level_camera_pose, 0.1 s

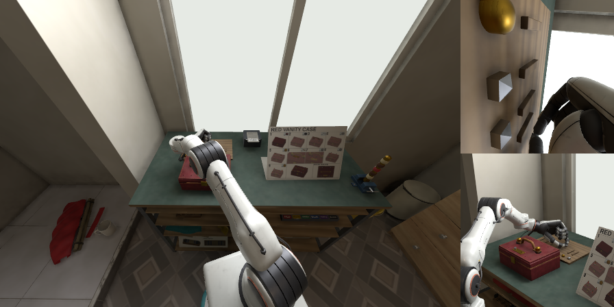R -113 683 830, 81 54 22, -25 -1 97, 0, tips 25 51 155, 26 79 157, 10 64 89, -15 61 80, -31 59 72. Base. Camera 708, 0 68 74, 100 0 0
R472671458581554522475499597000t500500500i500500500m500500500r500500500l500500500 B500500500

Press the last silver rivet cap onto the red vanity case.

R472671458582553522475499597000t501506497i501495497l501500500
